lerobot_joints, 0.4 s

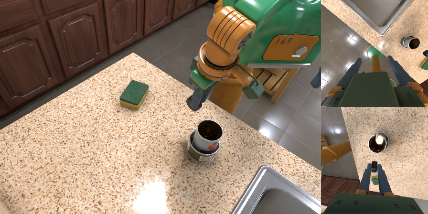R joints 141 -15 129 92 29 85 -88, 295 -286 1085, -25 3 -97, 59 -79 -18, 17. L joints 148 -10 -125 53 -21 100 -130, 329 -17 1182, 0 0 -100, 0 -100 0, 80. Torso joints 826. Camera 653 -434 1486, -64 10 -76, 7 99 8
{"right_j1.pos": 141.3, "right_j2.pos": -14.6, "right_j3.pos": 128.9, "right_j4.pos": 91.9, "right_j5.pos": 29.1, "right_j6.pos": 85.1, "right_j7.pos": -88.0, "right_grip.pos": 22, "left_j1.pos": 147.9, "left_j2.pos": -9.7, "left_j3.pos": -124.6, "left_j4.pos": 53.1, "left_j5.pos": -21.2, "left_j6.pos": 99.6, "left_j7.pos": -130.4, "left_grip.pos": 100, "t1.pos": 825.9}

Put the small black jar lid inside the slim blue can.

{"right_j1.pos": 151.2, "right_j2.pos": -14.7, "right_j3.pos": 139.8, "right_j4.pos": 98.5, "right_j5.pos": 29.8, "right_j6.pos": 74.8, "right_j7.pos": -118.4, "right_grip.pos": 17, "left_j1.pos": 147.9, "left_j2.pos": -9.7, "left_j3.pos": -124.6, "left_j4.pos": 53.1, "left_j5.pos": -21.2, "left_j6.pos": 99.5, "left_j7.pos": -130.4, "left_grip.pos": 100, "t1.pos": 826.2}
